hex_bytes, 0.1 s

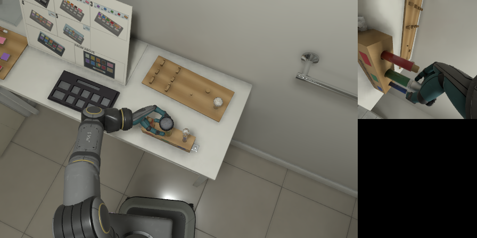R -40 824 226, 76 47 -45, 52 -3 85, 21, tips 12 16 104, 13 63 106, 5 37 61. Camera 947, 0 96 29, 100 0 0

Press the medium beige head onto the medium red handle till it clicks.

800800800800800800BCE800800800800800800800800800
